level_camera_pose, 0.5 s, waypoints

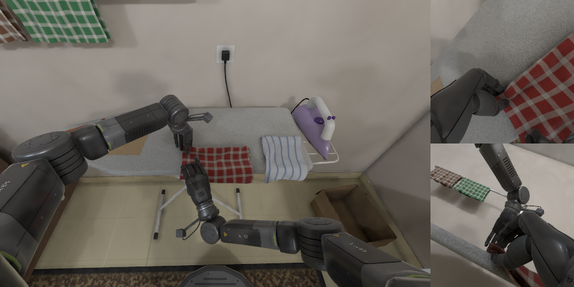R -107 578 382, -42 21 88, -10 -98 19, 20, tips 16 20 125, 21 58 126, 4 51 126, -12 52 122, -28 90 109. L -109 581 473, -2 93 -38, -4 -38 -93, 0, tips 16 -43 124, 21 -57 126, 4 -57 125, -13 -63 121, -28 -60 109. Base. Head 0 49. Camera 1483, 0 75 66, 100 0 0
R473645346458521588490402519020t500500500i500500500m500500500r500500500l500500500 L473645368498593462496462407000t500500500i500500500m500500500r500500500l500500500 B500500500 E500500

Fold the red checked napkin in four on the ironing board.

R473644346458521588491402519000t499513499i500489499m500496500r500496500 Lt500493498i500505498m500502500
